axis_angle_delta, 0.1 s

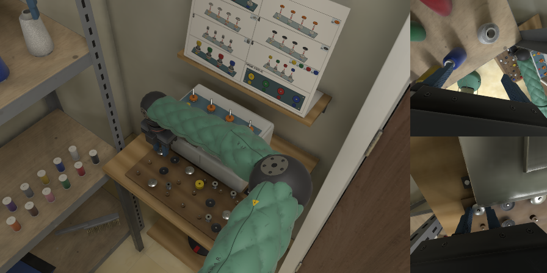R 924 -298 728, 0 0 -100, -66 -75 0, 29. L 901 -9 1260, 0 0 -100, 0 -100 0, 110. Camera 178 -373 1715, 63 -6 -78, -7 -100 2

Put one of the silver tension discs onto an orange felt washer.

right position: 0.0 0.0 1.0; gripper: 2.7
left rotation: -0.73 -0.69 0.03 0.1
